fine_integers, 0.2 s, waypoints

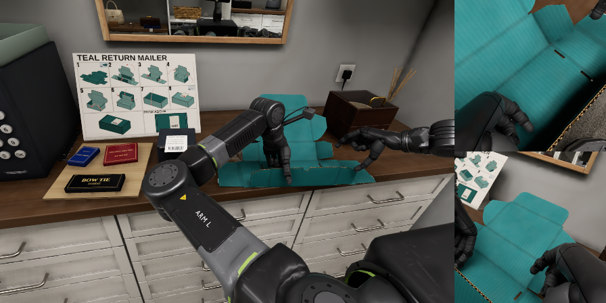R 449 -143 93, 21 42 -88, 93 19 31, 50, tips 16 2 124, 15 92 126, 6 43 74, -10 40 66, -21 39 60. L 459 34 27, -56 -16 -81, -78 44 45, 42, tips 17 -2 124, 16 -74 125, 6 -44 73, -10 -41 65, -21 -39 58. Base. Camera -15 356 485, 79 -21 -58, -22 -97 6
44914,-14337,9341,-18023,-23524,-7250,5047,1571,203,12441,1527,9152,12598,646,4348,7416,-954,4038,6604,-2121,3947,5952,45899,3407,2736,13892,-21270,-2435,4154,1667,-222,12445,1607,-7380,12459,621,-4373,7287,-976,-4060,6516,-2140,-3944,5836,0,0,0

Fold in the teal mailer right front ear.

44240,-14489,5094,-17885,-23659,-7460,4970,1462,166,12404,1503,9199,12629,645,4354,7484,-963,4127,6514,-2102,3949,5963,45743,3436,1944,13849,-21191,-2615,4723,1537,-477,12464,1503,-8973,12519,622,-4374,7299,-986,-4086,6439,-2114,-3946,5837,-17,4,4
